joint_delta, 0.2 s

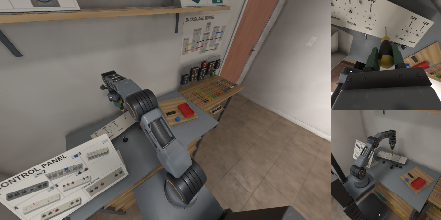R joints -7 46 56 0 76 -38, 650 76 255, 4 1 -100, 70 -71 2, 32. Torso joints 580. Base. Camera 9 122 750, 59 -39 -71, -54 -84 0

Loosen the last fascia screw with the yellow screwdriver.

R485511480503508785491 B500500500
